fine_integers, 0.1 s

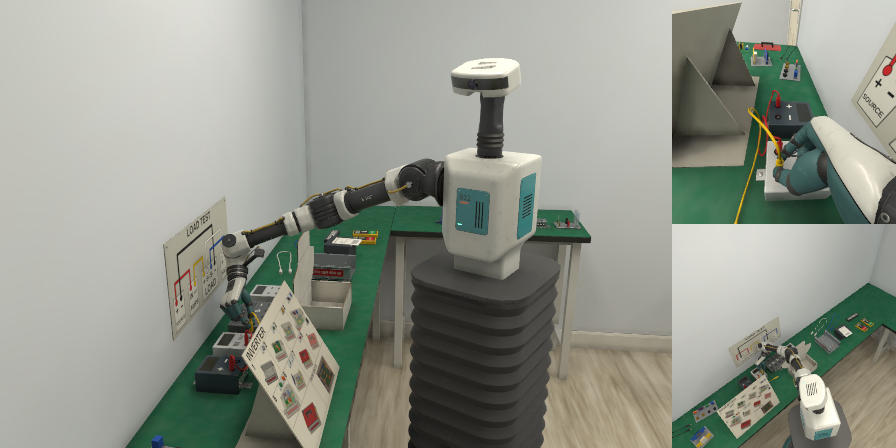R 279 -593 108, -9 51 -86, 99 17 0, 0, tips 14 36 124, 16 57 126, 7 45 64, -10 43 57, -22 42 51. Base. Camera 1411 639 920, -75 -60 -30, -62 78 -1
27928,-59340,10802,-17313,-20540,-4816,48,1406,3585,12406,1576,5748,12605,671,4518,6366,-979,4302,5663,-2219,4178,5135,0,0,0

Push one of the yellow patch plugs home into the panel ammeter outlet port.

28015,-59535,10601,-17301,-20543,-4818,0,1591,4547,12049,1778,4828,12304,668,4518,6378,-1000,4351,5633,-2191,4176,5143,1,4,-1
